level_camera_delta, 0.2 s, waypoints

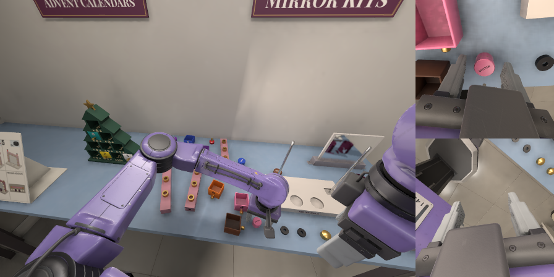R 220 284 94, 0 100 0, 79 0 62, 72. L 185 587 247, 0 100 0, 93 0 -38, 57. Base. Camera 1468, 0 62 78, 100 0 0

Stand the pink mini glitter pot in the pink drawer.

R499500500 L500498500500500500471 B500500500
